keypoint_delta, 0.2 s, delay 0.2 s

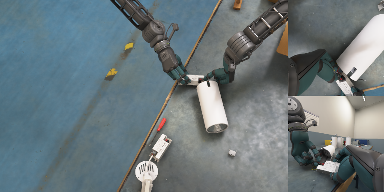R 64 1325 820, 59 69 -41, -7 -47 -88, 34, tips 16 23 124, 24 72 125, 7 71 125, -10 43 56. L 147 1322 803, -80 59 7, -58 -80 11, 3, tips 15 -34 124, 16 -60 125, 6 -44 74, -10 -40 66. Base. Camera 1352, -7 87 49, 100 8 0

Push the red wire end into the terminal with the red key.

R500502501499494486502508512t500531489i497482495m499485494r500499500 L485481511526537479526525482t500500500i500500500m500500500r500500500 B500500500
